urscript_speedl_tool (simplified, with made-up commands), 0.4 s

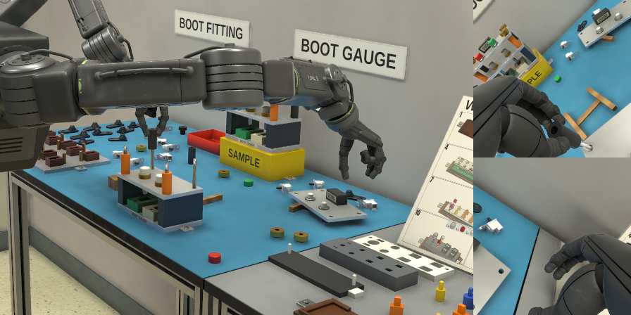R 251 428 1466, 0 100 0, 92 0 39, 42, tips 13 12 104, 20 66 106, 5 67 106, -8 34 55, -18 33 50. L -162 390 1599, 3 100 0, -82 3 -58, 11, tips 13 -26 104, 20 -50 105, 5 -50 105, -9 -35 47, -18 -35 43. Base. Camera 549, 1 27 96, 100 -4 0

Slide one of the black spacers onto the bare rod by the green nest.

right: speedl(in_tool([0.000, 0.000, 0.000, 0.00, 0.00, 0.00]), a=5)
right: rq_move(121)
right: set_thumb([0.000, 0.000, 0.000])
right: set_index([0.000, 0.000, 0.000])
right: set_middle([0.000, 0.000, 0.000])
right: set_ring([0.000, 0.000, 0.000])
right: set_little([0.000, 0.000, 0.000])
left: speedl(in_tool([-0.003, 0.002, 0.059, 0.00, 0.00, 0.00]), a=5)
left: rq_move(255)
left: set_thumb([0.000, 0.000, 0.000])
left: set_index([0.000, 0.000, 0.000])
left: set_middle([0.000, 0.000, 0.000])
left: set_ring([0.000, 0.000, 0.000])
left: set_little([0.000, 0.000, 0.000])
set_base([0.000, 0.000, 0.000])
